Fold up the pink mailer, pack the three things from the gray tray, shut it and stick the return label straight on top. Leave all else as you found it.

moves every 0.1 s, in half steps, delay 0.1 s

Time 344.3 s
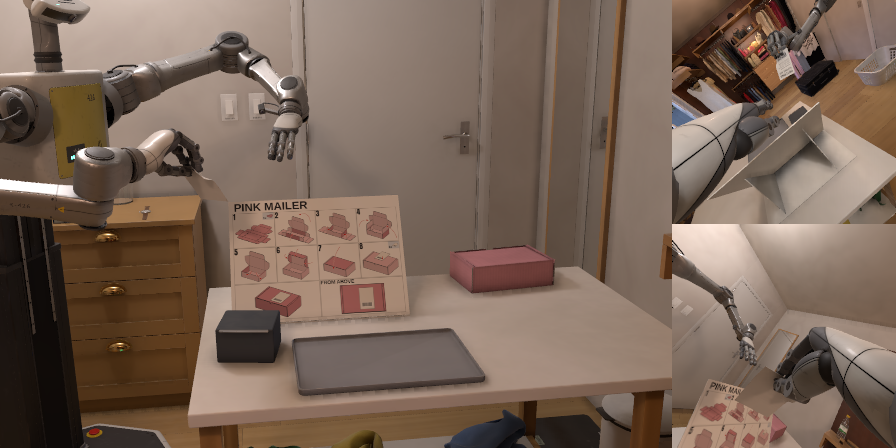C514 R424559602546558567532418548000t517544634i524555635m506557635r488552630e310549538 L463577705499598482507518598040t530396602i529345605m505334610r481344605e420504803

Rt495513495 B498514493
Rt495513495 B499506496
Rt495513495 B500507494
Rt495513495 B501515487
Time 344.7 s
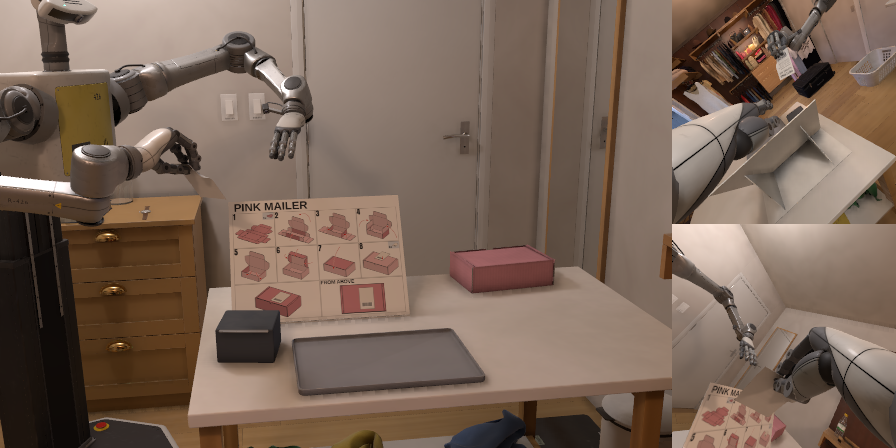C514 R422559606548558566534418547000t517544634i524555635m506557635r488552630e307549545 L464577708498598482510518598040t530396602i529345605m505334610r481344605e424504807

Rt494513495 B501524479
Rt494513495 B501532472
Rt494513495 B502539466
Rt494513495 B503546460
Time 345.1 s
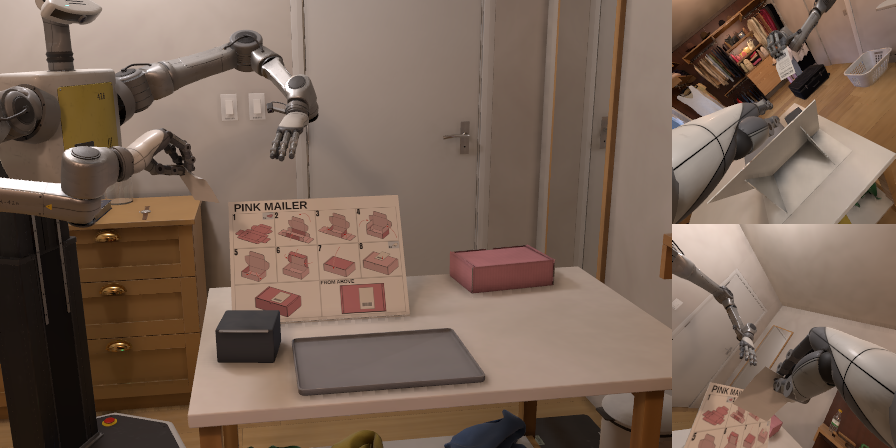C514 R418559609552558563537418544000t517544634i524555635m506557635r488552630e299549559 L467577708497598483516517597040t530396602i529345605m505334610r481344605e436504811

Rt494513495i499491497 B503553454
Rt494513495 B504559448
Rt494513495 B505563443
Rt494514494i498492497 B505567440
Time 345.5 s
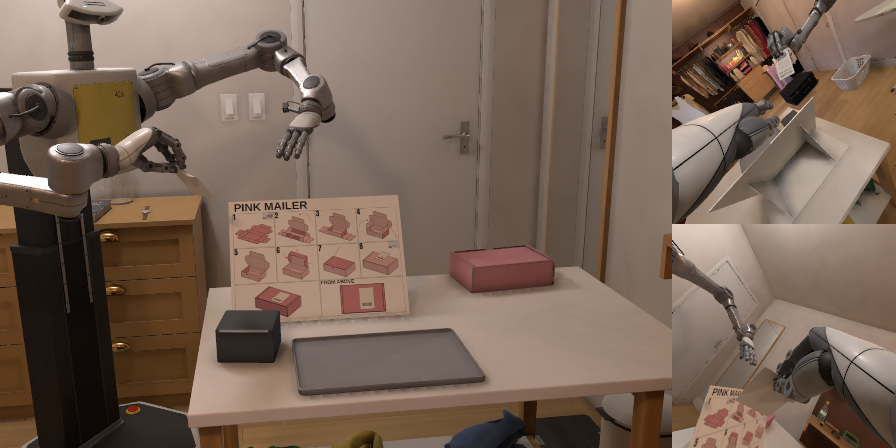C514 R413559614559557557541418540000t517544634i525555636m506557635r488552630e290549577 L473577707495599483528517595040t530396602i529345605m505334610r481344605e452504813

Rt494514494 B505571437
Rt494514494 B505574435
Rt494514495m500496498 B506575434
Rt494514495 B506575434
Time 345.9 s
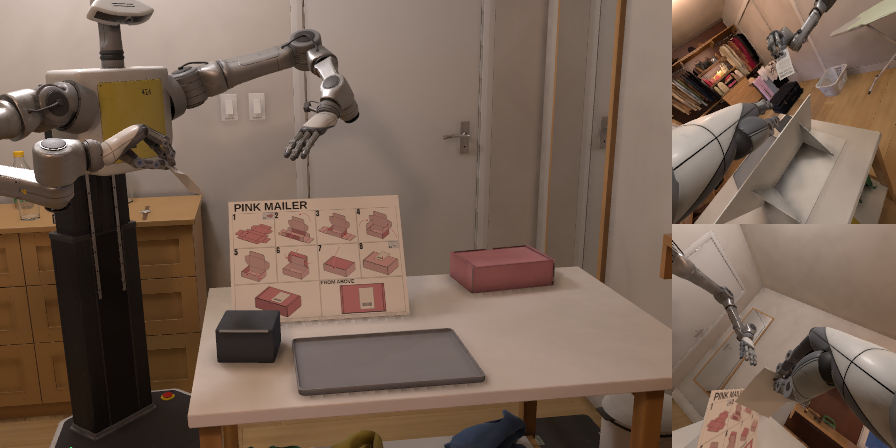C514 R406559626569558543549418531000t517544634i525555636m506557635r488552630e276549619 L484577705492598485546517587040t530396602i529345605m505334610r481344605e488504812

Rt494514495 B506574434
Rt494514495 B506573436
Rt494514495 B506571437
Rt494514495 B505568440
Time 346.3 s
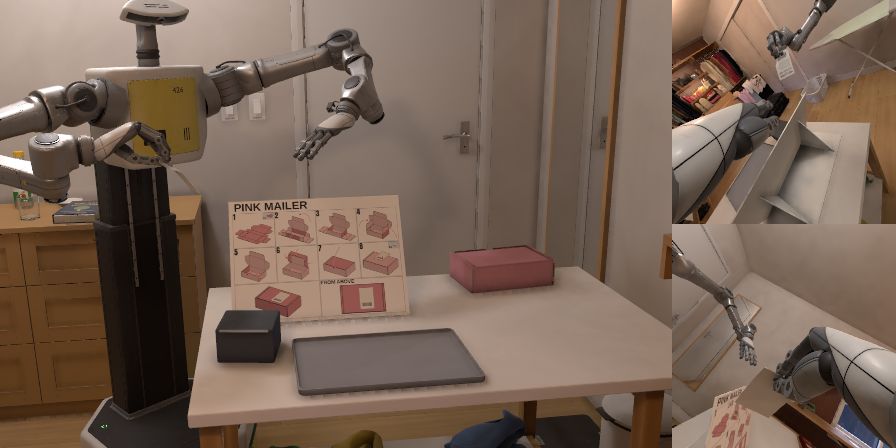C514 R402559637575558531553418522000t517544634i525555636m506557635r488552630e273550646 L492577702490598486560517578040t530396602i529345605m505334610r481344605e510504808

Rt494514495 B504563444
Rt494514495 B504558449
Rt494514495 B503552454
Rt494514495 B502545460
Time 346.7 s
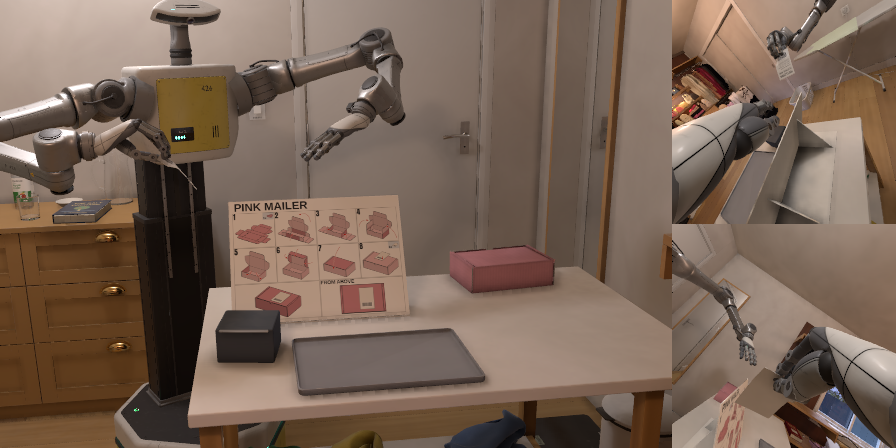C514 R400559648579558519556418514000t517544634i525555636m506557635r488552630e274549677 L499577698487598488572518568040t530396602i529345605m505334610r481344605e534504799

Rt494514495 B502538466
Rt494514495 B502531473
Rt494513494 B501523480
Rt494513494 B500514488
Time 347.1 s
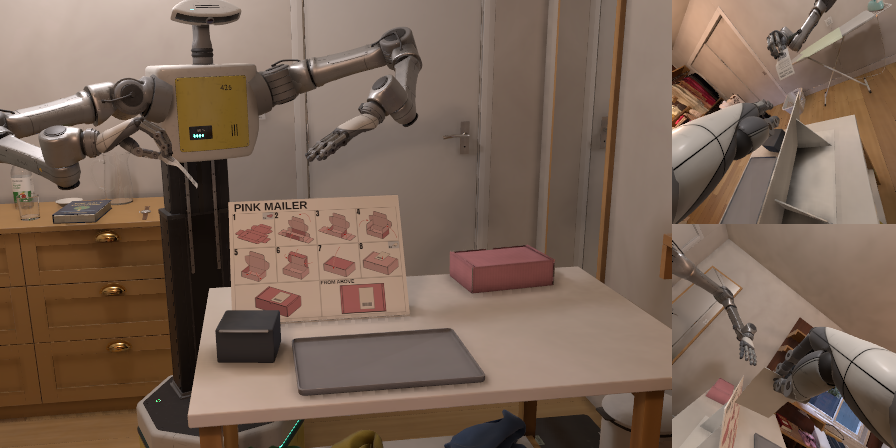C514 R400559655581558511557418508000t517544634i525555636m506557635r488552630e277549697 L503577694486598489578518560040t530396602i529345605m505334610r481344605e548504791

Rt494513495 B500506495
Rt494514495 B500505498
Rt494514495 B501509498
Rt494514495 B501515497
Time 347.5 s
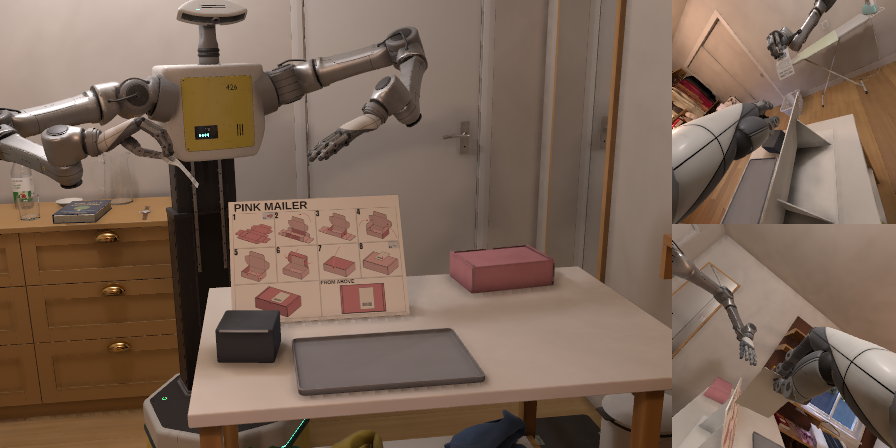C514 R400559656581558509557418506000t517544634i525555636m506557635r488552630e278549702 L504577693486598489579517558040t530396602i529345605m505334610r481344605e551504790

Rt494514495 B501522496
Rt494514495 B502529495
Rt494514495 B502536494
Rt494514494 B503541493
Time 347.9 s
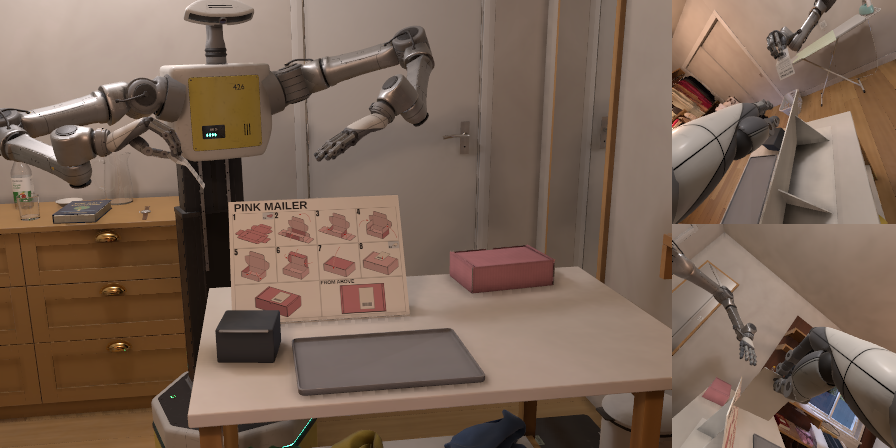C514 R406559659581557508557418506000t517544634i525555636m506557635r488552630e285549706 L510577695486599490580517557040t530396602i529345605m505334610r481344605e559504791

Rt494514494 B503547491
Rt494514495 B504552490
Rt494514495 B504557489
Rt494514495 B504561489
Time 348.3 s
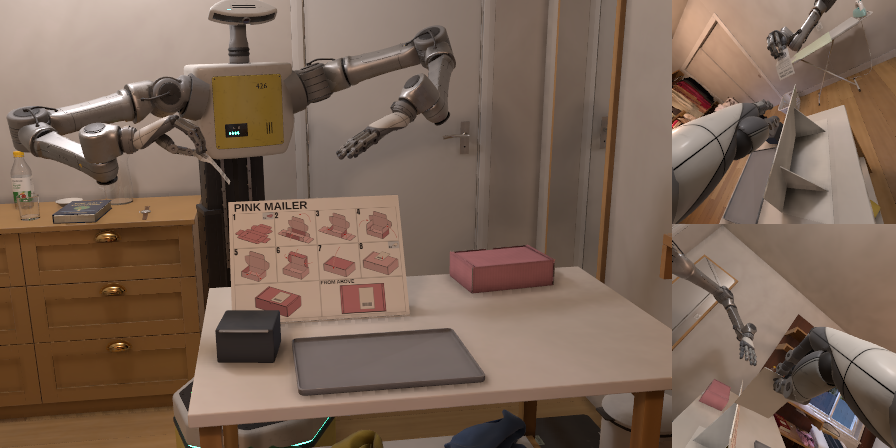C514 R422559667582557506557418504000t517544634i525555636m506557635r488552630e305549719 L527577700486599490582517555040t530396602i529345605m505334610r481344605e582504795

Rt494514495 B504566488
Rt494514494 B504569488
Rt494514494 B505572487
Rt494514494 B505574486
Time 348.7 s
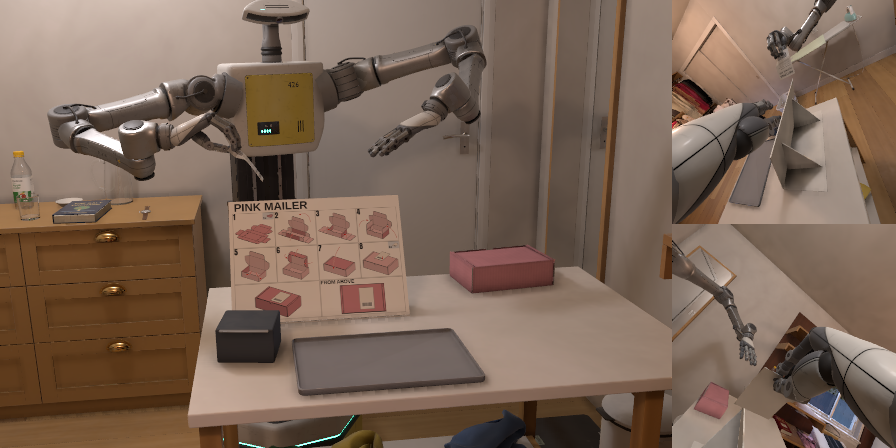C514 R440559676582558503557418502000t517544634i525555636m506557635r488552630e322549730 L546577706486598491583517553040t530396602i529345605m505334610r481344605e601504799

Rt494514495 B506576486
Rt494514495 B505576486
Rt494514495 B505577486
Rt494514495 B505577486
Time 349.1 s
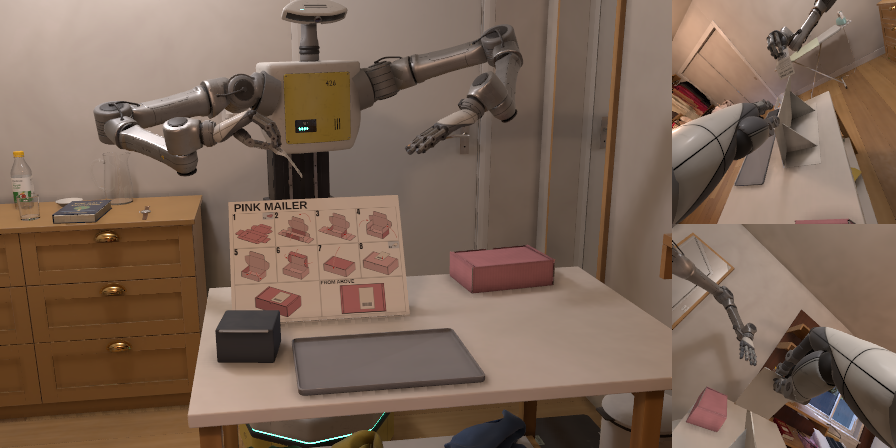C514 R464559686582558500558418500000t517544634i525555636m506557635r488552630e348549744 L571577711485598491585517549040t530396602i529345605m505334610r481344605e629504802

Rt494514495 B506577486
Rt494514494 B505574486
Rt494514494 B505573487
Rt494514494 B505570487
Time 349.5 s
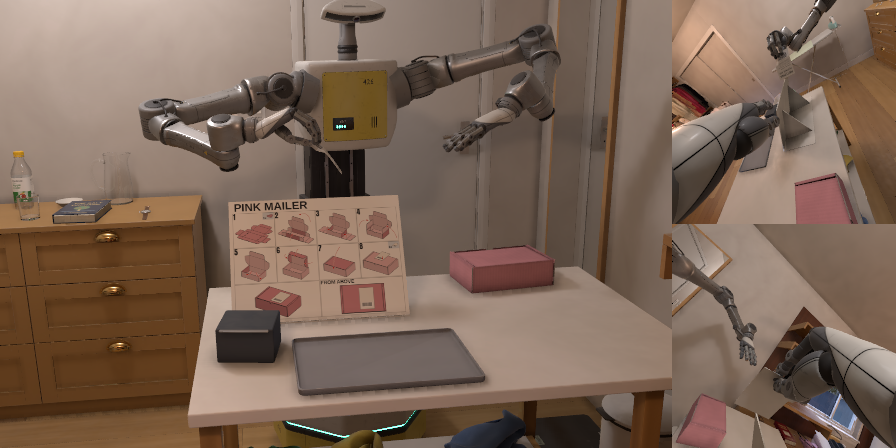C514 R491559696582558496558418498000t517544634i525555636m506557635r488552630e381549761 L600577717485598492587517545040t530396602i529345605m505334610r481344605e665504805

Rt494514495 B505567488
Rt494514495 B504563488
Rt494514495 B504558489
Rt494514495 B504554490
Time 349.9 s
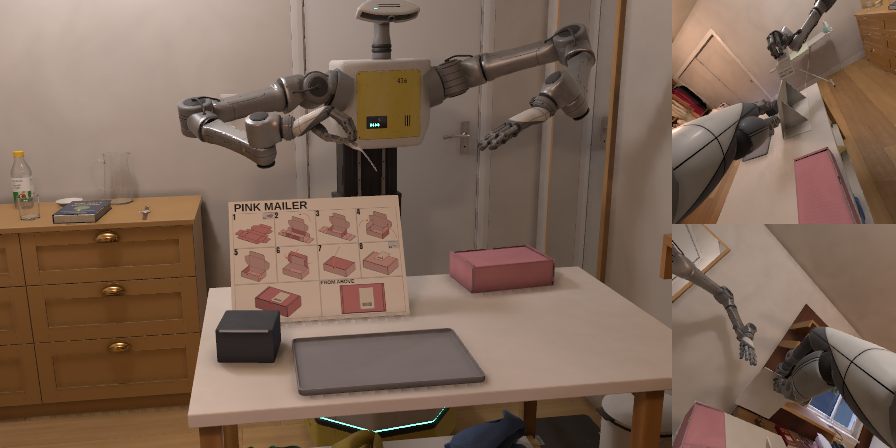C514 R513559704581558493558418496000t517544634i525555636m506557635r488552630e404549772 L622577720484598492589518542040t530396602i529345605m505334610r481344605e689504806

Rt494514494 B503549491
Rt494514494 B503544492
Rt494514494 B502538493
Rt494514495 B502531494
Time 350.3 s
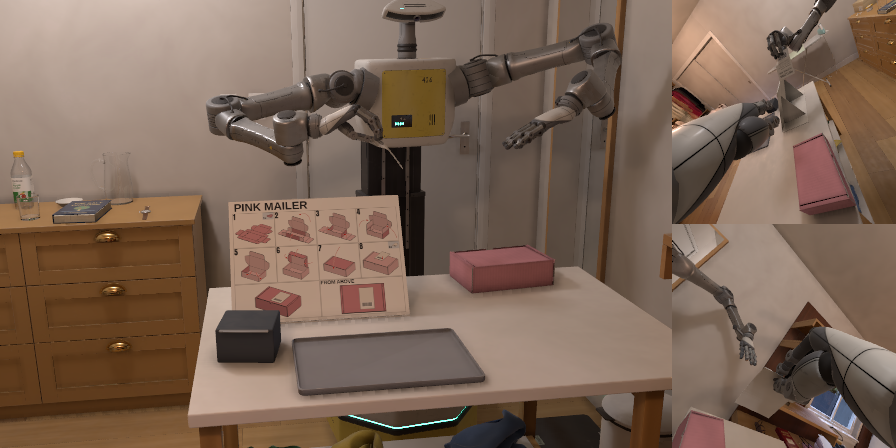C514 R527559708581558491557418494000t517544633i525555636m506557635r488552630e417549777 L637577722484598493590518540040t530396602i529345605m505334610r481344605e703504806

Rt494514495 B501525495
Rt494514495 B501518497
Rt494514495 B501512498
Rt494514495
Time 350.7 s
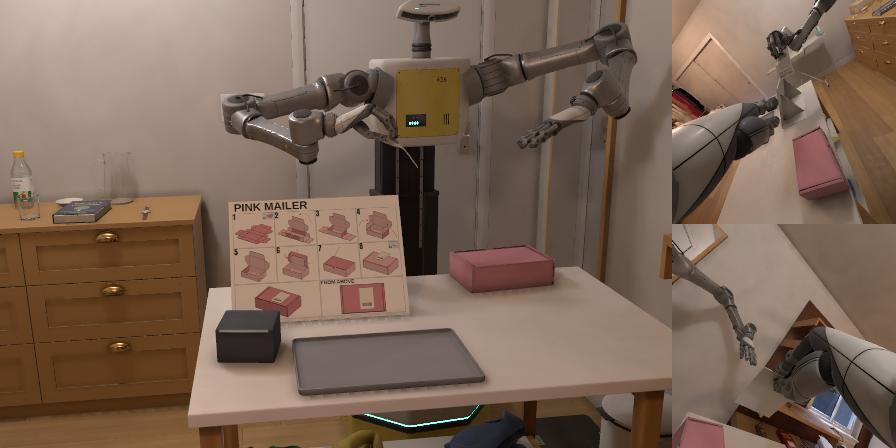C514 R536559710581558490557418493000t517544634i525555636m506557635r488552630e427549782 L646577723484598493590518539040t530396602i529345605m505334610r481344605e713504806

Rt494514494
Rt494514494
Rt494514494
Rt494514495
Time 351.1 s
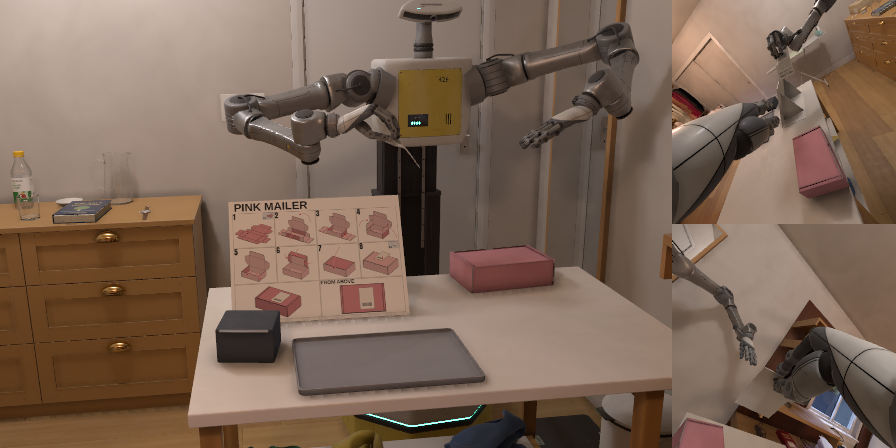C514 R537559710581558490557418493000t517544633i525555636m506557635r488552630e428549782 L646577722484598493591517539040t530396602i529345605m505334610r481344605e714504806

Rt494514495
Rt494514495
Rt494514495
Rt494514495
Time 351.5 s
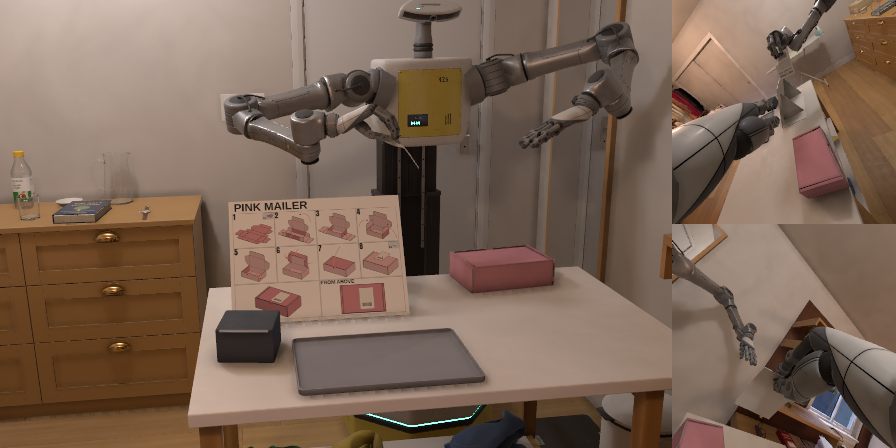C514 R537559710581558490557418493000t517544634i525555636m506557635r488552630e428549782 L646577723484598493591517539040t530396602i529345605m505334610r481344605e714504806

Rt494514494i498492496
Rt494514494
R511506502500504500500t494514494 L503510501
R532522500500512500500t494513495 L508532497502500496500
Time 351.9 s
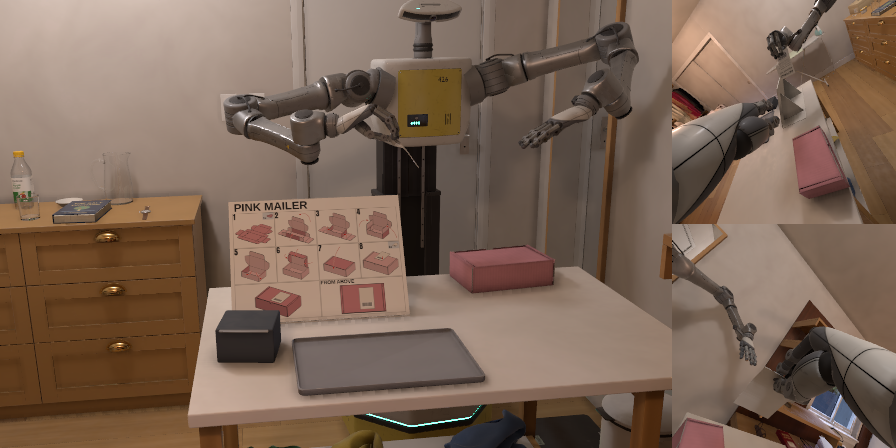C514 R536559710581558490557418493000t517544633i525555635m506557635r488552630e428549782 L646577723484598493591517539040t530396602i529345605m505334610r481344605e714504806

R554542502500522500500t494513495 L513560494503500493500
R572556499500532500500t494513495 L518580490503500491500
R579564499500538500500t494513495 L519592489504500488500
R582564499498538501500t494513495 L519594489504500488500
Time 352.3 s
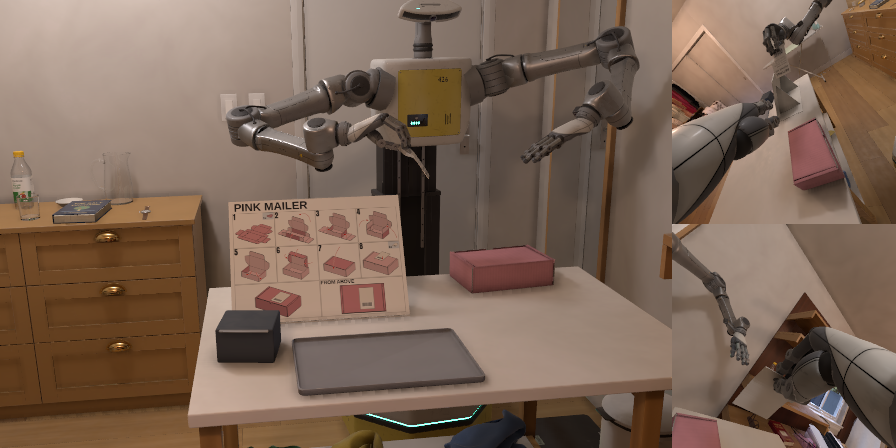C514 R546567709579558479556418485000t517544633i525555635m506557635r488552630e431561782 L649588721488599495591513539040t530396602i529345605m505334610r481344605e714508802

R580562501498538501500t494513495 L519596489504500488500
R579560502499540498500t494513495 L519598489504500488500
R576558501499540498500t494513495 L519596489504500488500
R575558500500538500500t494513495 L519592489504500488500
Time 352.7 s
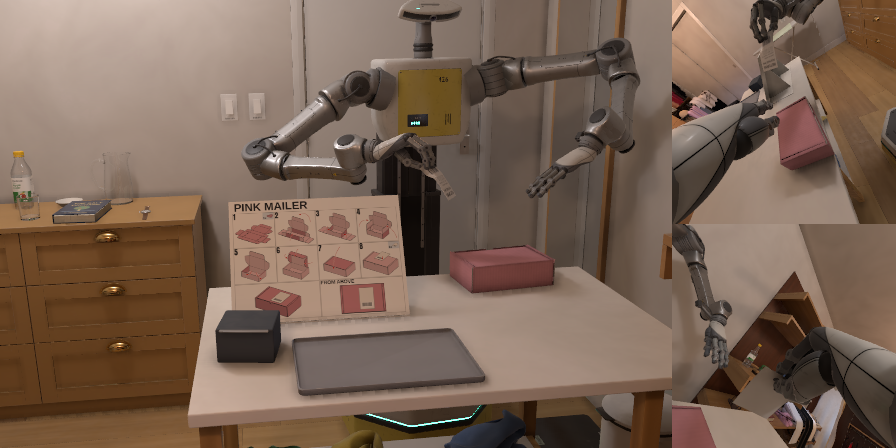C514 R562580707571558459550418471000t517544633i525555635m506557635r488552630e444588783 L653609718496600499592504539040t530396602i529345605m505334610r481344605e711517794

R575556500498538501500t494513495 L516582489503500491500
R573554501498540501500t494513495e644618544 L512566492502500492500
R570554500500540500500t494513495 L508540497501500494500
R569552501500538500500t494513495
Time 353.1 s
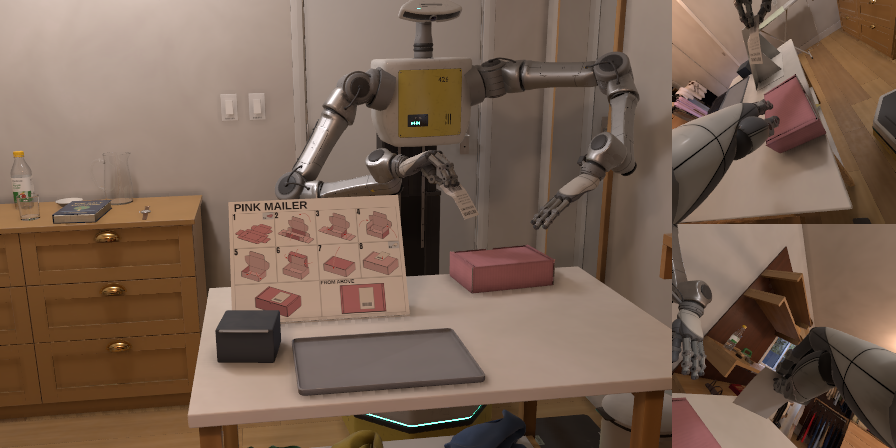C514 R577592706557557441540418459000t517544633i525555635m506557635r488552630e469614791 L657626716503600502592496539040t530396602i529345605m505334610r481344605e707526787

R568550500500538500500t494513495 L499500503499500498500
R568548500498538501500t494513495e666550573
R565550499500538500500t494513495e642526555 L498498501
R564550497500538500500t494513495e615510530
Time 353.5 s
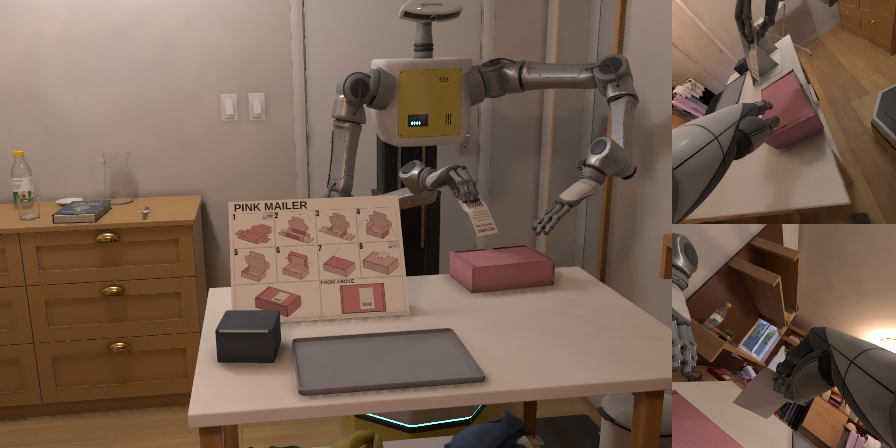C514 R590603705539557428528418450000t517544633i525555635m506557635r488552630e503629806 L658628716505600502592495539040t530396602i529345605m505334610r481344605e707527786

R554542497500534500500t494513495e582500502
R542530498500526500500t494513495e549494479
R524518500500516500500t494513495e525494476
R510508500t494513495
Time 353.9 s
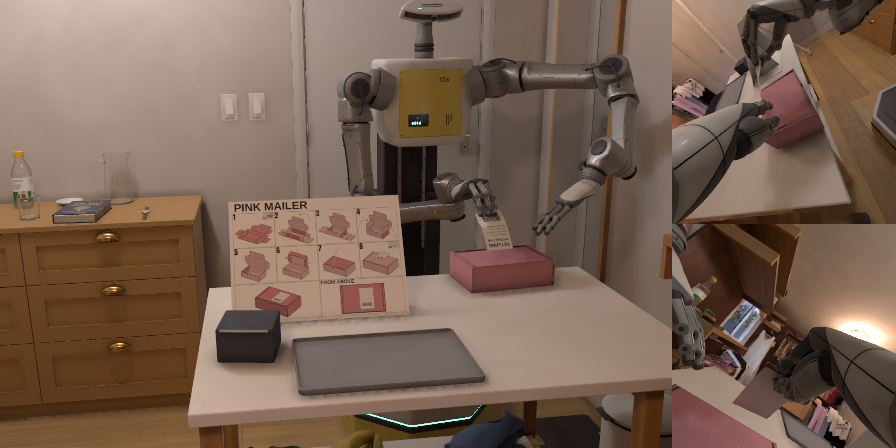C514 R602612704520558421514418444000t517544633i525555635m506557635r488552630e522630808 L658628716505600502592495539040t530396602i529345605m505334610r481344605e707527786

Rt494513495
Rt494513495
Rt494513495
Rt494513495
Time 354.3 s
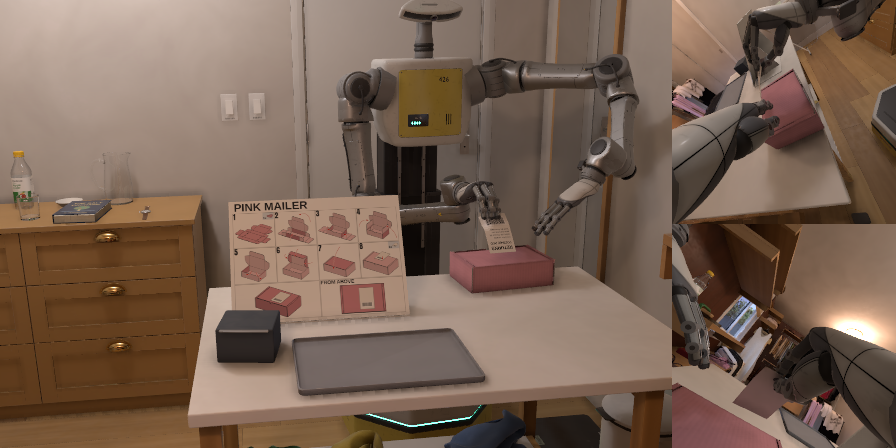C514 R602613704518558420513418444000t517544633i525555635m506557635r488552630e522630808 L658628716505600502592495539040t530396602i529345605m505334610r481344605e707527786

Rt494513495m500495498
R496498501t494513495 L497498499
Rt494513495
Rt494513495
R497498502t494513495
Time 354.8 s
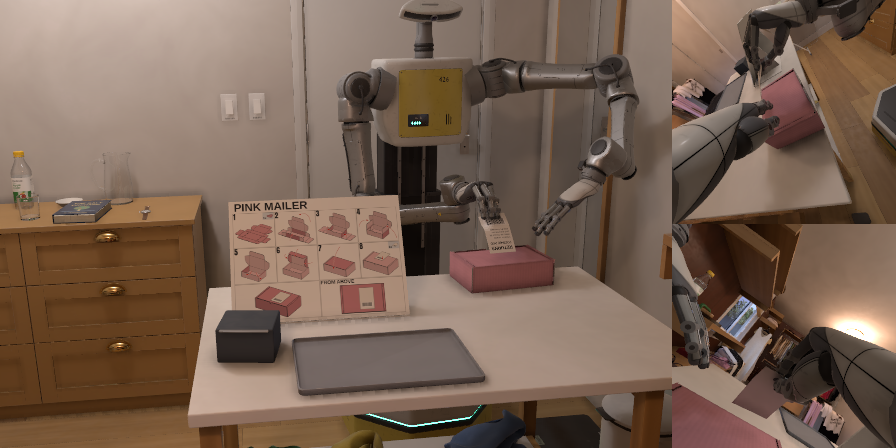C514 R602613704519558420513418444000t517544633i525555635m507557635r488552630e522630808 L658629716505600502592495539040t530396602i529345605m505334610r481344605e707527786

Rt494513495
R497500502t494513495i498492497 L496498501
R498516501500504500500t494513495e492498481 L487502499
R500534500500508500500t494513495e481496469 L479504498
R499542506497506499500t494513495e473496465 L473506496
R496540515496504498500t494513495e470496474 L473506496
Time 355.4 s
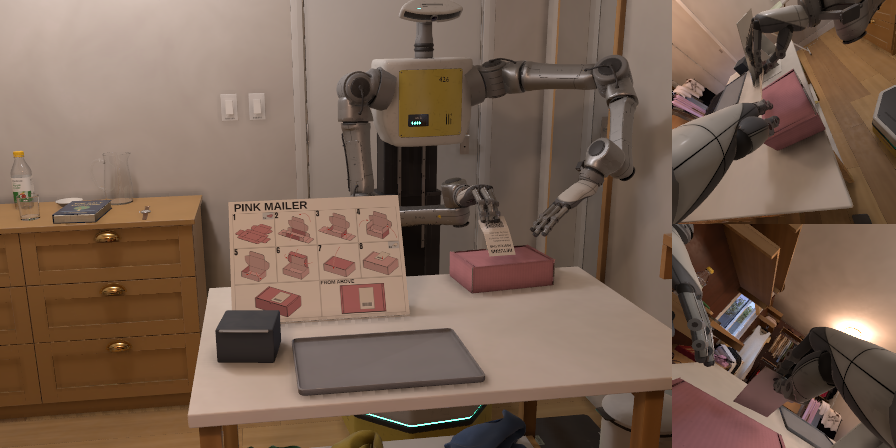C514 R602617704516558420512418444000t517544633i526555635m507557635r488552630e520629805 L656629715505600502592495539040t530396602i529345605m505334610r481344605e706528785

R493534525494502499500t494513495e473498489 L472508498
R492528527494502499500t494513495e478500500 L474506498
R492528527494500499500t494513495e482502505 L474506498
R493530525494500499500t494513495 L476506497
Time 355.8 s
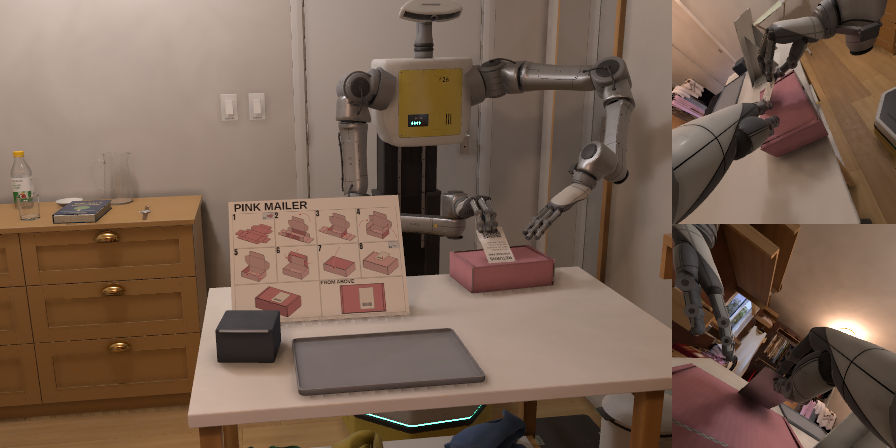C514 R601625708515554417509416447000t517544633i526555635m507557635r488552630e513629803 L650631714505600502592495539040t530396602i529345605m505334610r481344605e703529782

R495528521494500499500t494513495
R494526516496500501500t494513495 L494500499
R494524516497500499500t494513495
R495522513497498499500t494513495
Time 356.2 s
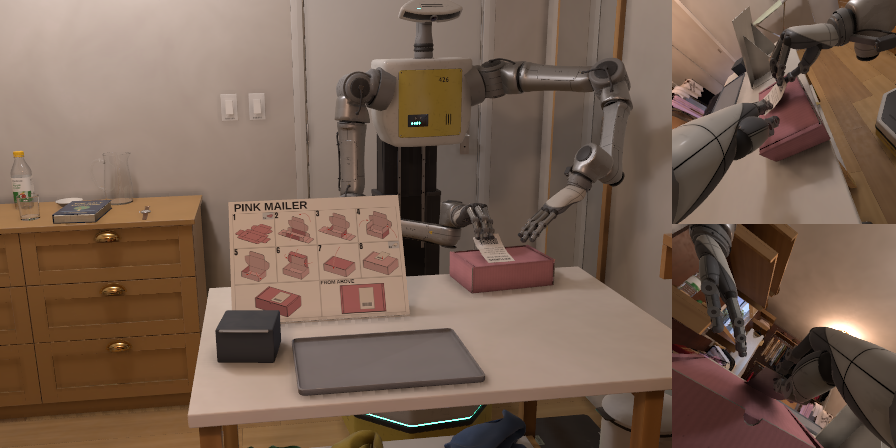C514 R600630711515551415509414450000t517544633i526555635m507557635r488552630e511629804 L648632713505600502592495539040t530396602i529345605m505334610r481344605e702530781

R496512508t494513495
R497504502t494513495
Rt494513495
Rt494513495
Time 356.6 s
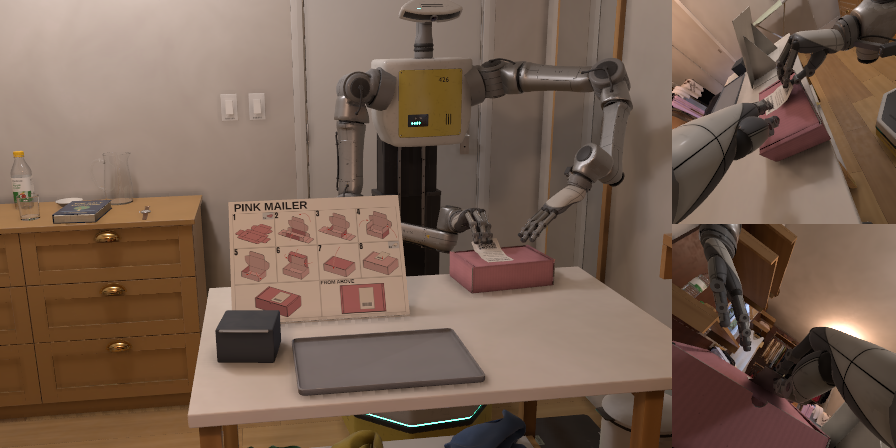C514 R600633713516550415509413451000t517544633i526555635m507557635r488552630e509629804 L648632713505600502592495539040t530396602i529345605m505334610r481344605e702530781

R500496500t494513495
R501486494502502499500t494513495
R501474484503504501500t494513495
R502468479504506499500t494513495
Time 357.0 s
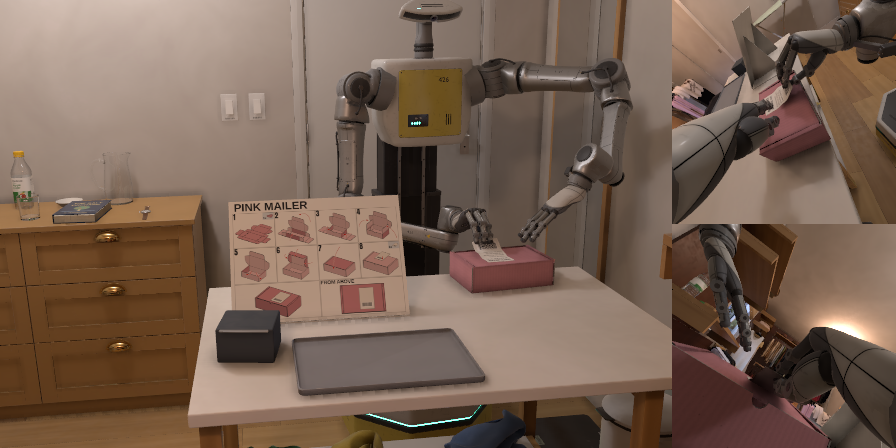C514 R600632712516550415509414451000t517544633i526555635m507557635r488552630e510629804 L648632713505600502592495539040t530396602i529345605m505334610r481344605e702530781

R504468478506506501500t494513495m499495497
R505474482t494513495
R503482486503504501500t494513495
R497500499499502498500t494513495
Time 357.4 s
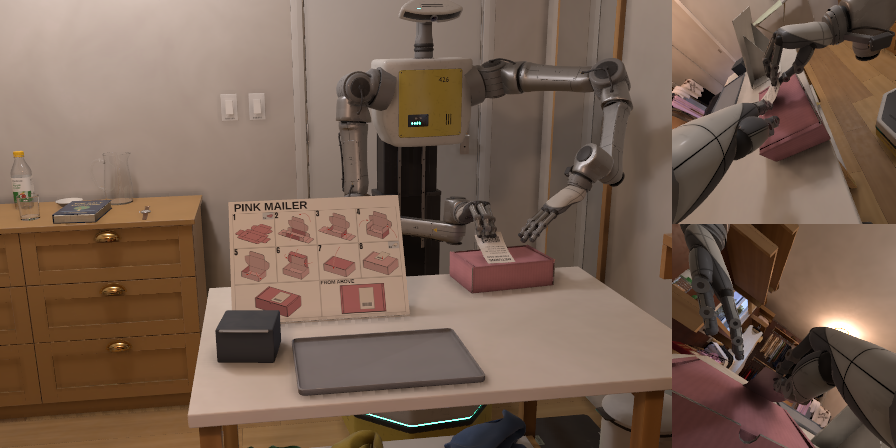C514 R601627708512553416508415447000t517544633i526555635m506557635r488552630e515629803 L648632713505600502592495539040t530396602i529345605m505334610r481344605e702530781

R495518511496502498500t494513495
R492526517494500499500t494513496
R495524518496500501500t494513496
R496522515496500501500t494513495
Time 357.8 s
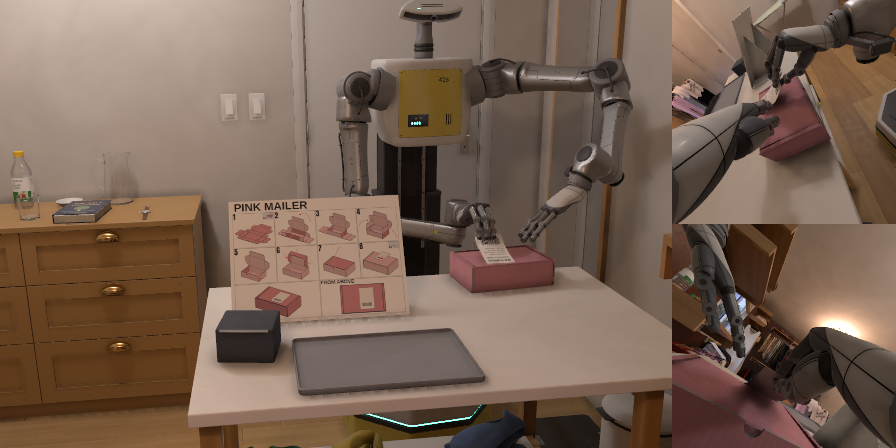C514 R601630709512551415507414449000t517544634i526555635m506557635r488552630e514629804 L648632713505600502592495539040t530396602i529345605m505334610r481344605e702530781

R496520512t494513495
R496512508t494513495
Rt494513495
Rt494513495
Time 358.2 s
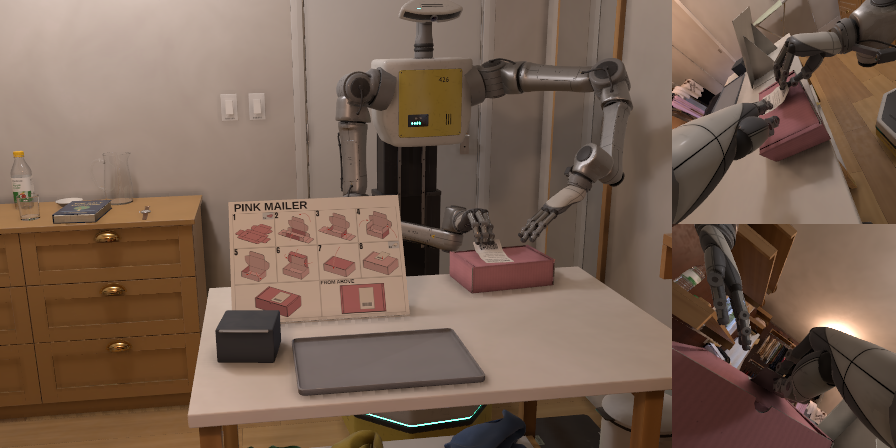C514 R601633711511550414507413451000t517544634i526555635m506557635r488552630e514630804 L648632713505600502592495539040t530396602i529345605m505334610r481344605e702530781

Rt494513495
Rt494513495 L494498502
R496498501500498500500t494513495 L474504491
R496498501500496500500t494513495 L455508480
R493498500t494513495 L436512471
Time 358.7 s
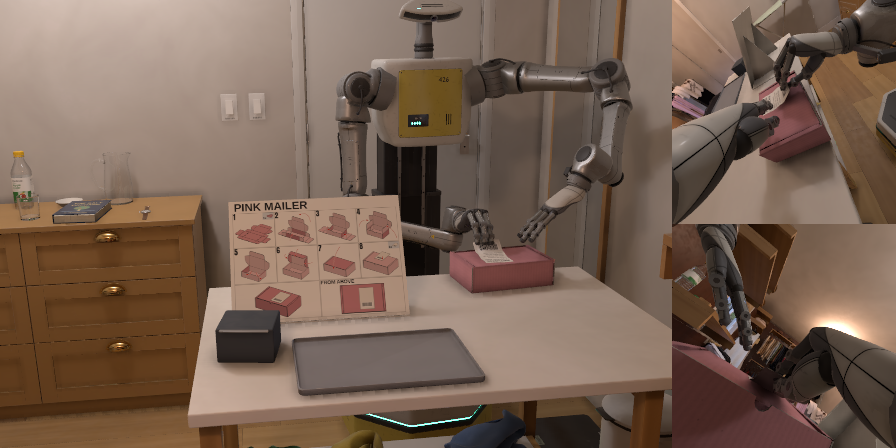C514 R601633711512550414507413450000t517544634i526555635m506557635r488552630e513629804 L646633713505600502592495539040t530396602i529345605m505334610r481344605e701530779

R493498500499496498500t494513495 L432512469
Rt494513495 L436518471
Rt494513495i497491497 L447522476
Rt494513495 L467528487
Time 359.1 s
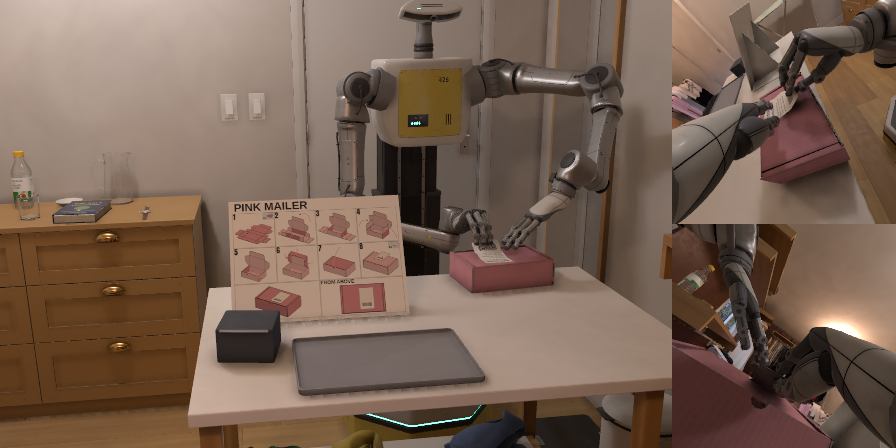C514 R600633711514550414508413451000t517544634i526555635m506557635r488552630e511629803 L634636706505600502592495539040t530396602i529345605m505334610r481344605e692534771

Rt494513495 L486532497
Rt494513495i498491496m500495498 L497534502
Rt494514495 L499530503
Rt494514495 L499518503
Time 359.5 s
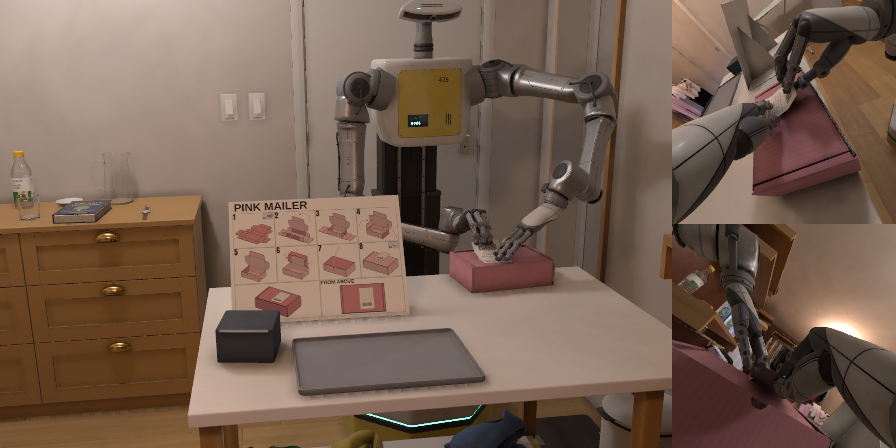C514 R600633711514550414508413451000t517543634i525555636m506556635r488552630e511629803 L629643704505600502592495539040t530396602i529345605m505333609r481344605e688540768

Rt494514495i498490496m500496498 L499508503
Rt494514495 L498486504m499505505
Rt494514495m500497498 L497468507m499505506
Rt494514494 L493470522m499505506
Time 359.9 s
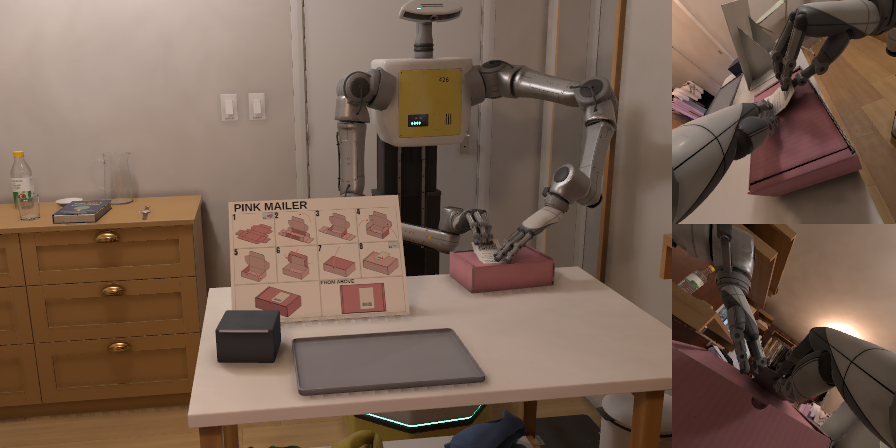C514 R600633711514550414508413451000t517544634i525555636m507556635r488552630e511629803 L629643704503600501592497539040t530396602i529345605m505334609r481343605e689539769

Rt494514494 L489488537m500501501
Rt494513494 L493510532m500499499
Rt494513495 L497522514
Rt494514495 L498526504
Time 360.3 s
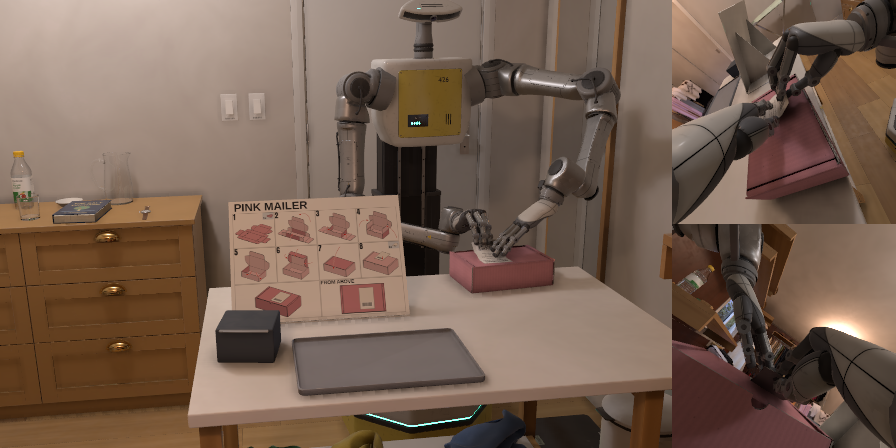C514 R600633711514550414508413451000t517543633i525555636m507556634r488552630e511629803 L628641709505600502592495539039t530396602i529345605m504336611r481344605e690537770

Rt494514495i498491496m500497499 L498524501
Rt494514495 L499520503
Rt494514495
Rt494514495 Li499503504m500504505
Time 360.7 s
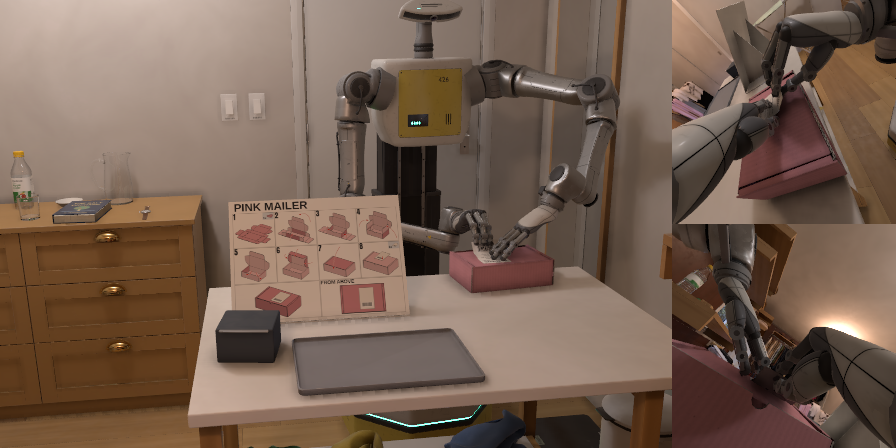C514 R600633711514550414508413451000t517543634i526555635m507556635r488552630e511629803 L628645709502600500592498539043t530396602i529343602m505331606r481343604e692542771

Rt494514495 Li499504504m499505506
Rt494514495 Li499504505r500501501
Rt494514495 L501508504i499505505m499506507
Rt494514495 L503508505m499506508r500501501
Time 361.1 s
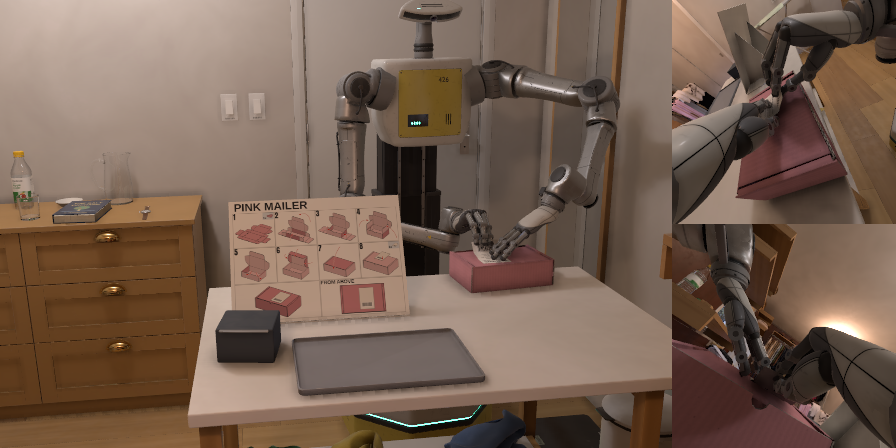C514 R600633711514550414508413451000t517543634i526555635m507556635r488552630e511629803 L628645709501600500592499539042t530396602i529343602m505331606r481343605e692542772

Rt494514495 L505508504i500505506m499507508r500501502
Rt494514495 L506508505i500504506m499508509
Rt494514495 Li500505506m499509510
Rt494514495 Li500506507r500500501
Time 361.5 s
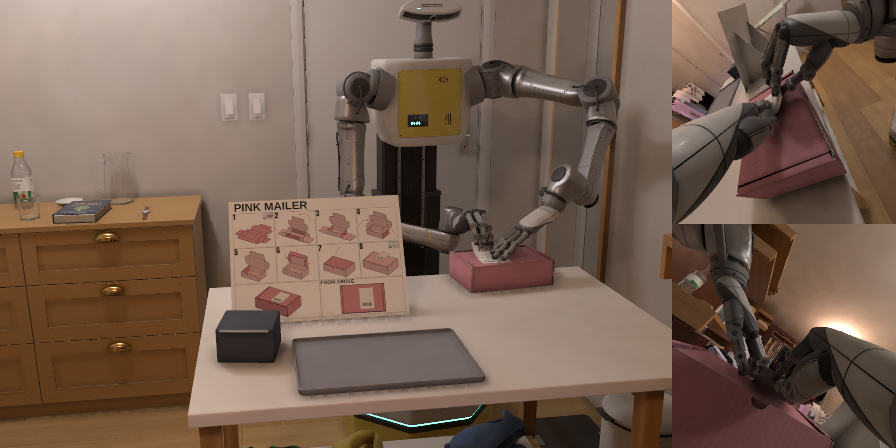C514 R600633711514550414508413451000t517543634i526555635m507556635r488552630e511629803 L629645709501600500592499539043t530396602i529343602m505331606r481343605e692542772

Rt494514495 Li500507507m499510511r500501501
Rt494514495 Li500506507r500503503
Rt494514495 Li500507507m499511512r500505505
R497498502500496500500t494514495 Li500507507r499500499
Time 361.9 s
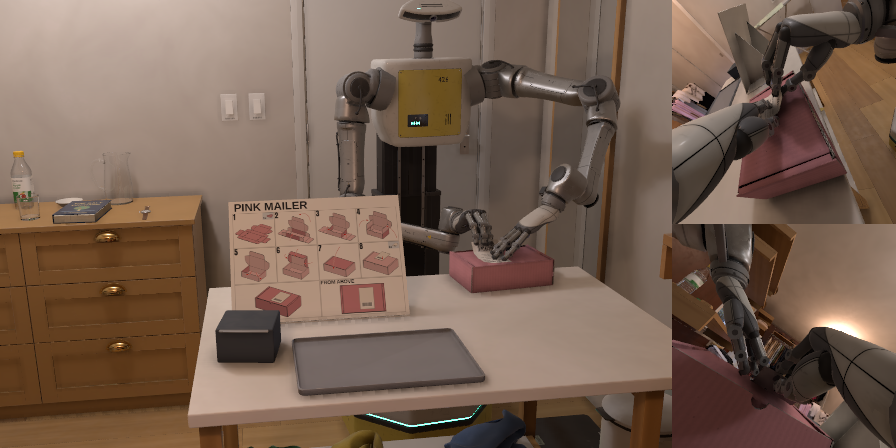C514 R600633711514550414508413451000t517543634i526555635m507556635r488552630e511629803 L628644709501600500592499539041t530396602i529344603m505332608r481345607e692542772

R496498501500494500500t494514495 Lm499511511r499499498
R493498500500492500500t494514495 Li501506506r499498496
R493496500500492500500t494514495 Li501506507m499511511r499498496
R490498500500492500500t494514494 Lr499498496
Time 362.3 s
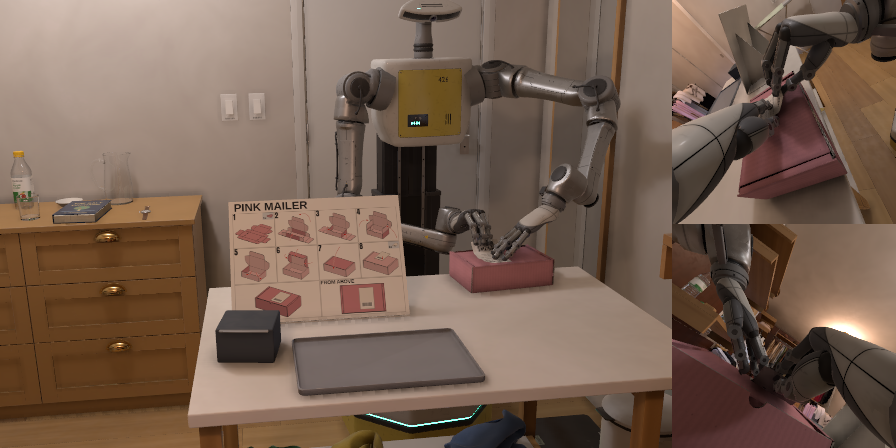C514 R599633711518550415510413451000t517543634i526555635m507556635r488552630e509629803 L629644709501600500592499539040t530396602i529346605m505334609r481346608e693542772

R493498500500494500500t494514494 Lr499498495
R496498501500496500500t494514495 Li500506506
R496496501t494514495 L503512505r500498496
Rt494514495 Lm499511512r500499499
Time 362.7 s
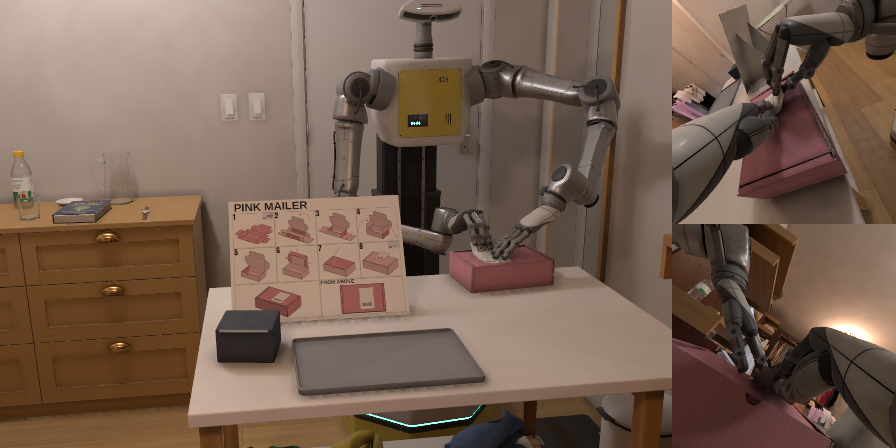C514 R599633711521550416512414451000t517543634i526555635m507556635r488552630e505629801 L629644709501600500592499539040t530396602i529345605m505334609r480344604e693542772

Rt494514495m499498499 Lr500500502
Rt495511496i497493497m500498499 Lm498512512
Rt498504499i499498499m500499500 Lm498512512
R497496502t500499500i501500500m501500500
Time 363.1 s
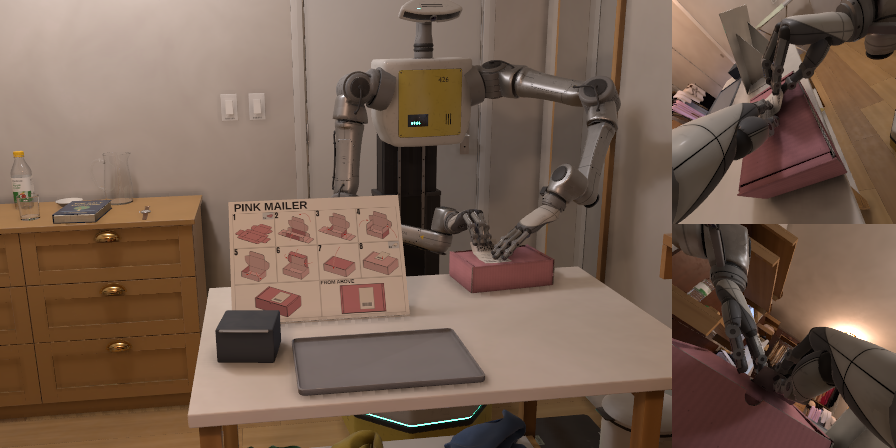C514 R599633711521550416512413451000t517543634i526555635m507556635r488552630e505628801 L629644709501600500592499539040t530396602i529345605m505333609r481343605e693542772

R497494502i501501500m500501500r500501500 Lm498512512
R496492501t500499500r500502500
R496490501i500502500m500502500 Lm498513513
R496490501t500499499i500503500m500504500r500504500
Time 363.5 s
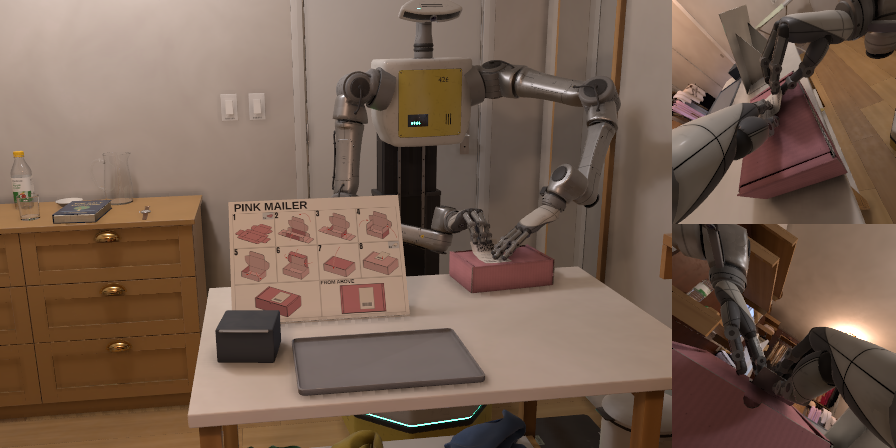C514 R599632710521550416512413451001t517540635i527556635m507557635r488554630e505628801 L629644709501600500592499539040t530396602i529346605m505333609r481343605e693542772

R497490502t499495499i500509500m500508500r500509500
R497490502t499492499i500511500m500510500
Rt499493499i499509500r500510501 Li500505506m498513513
Rr500507501
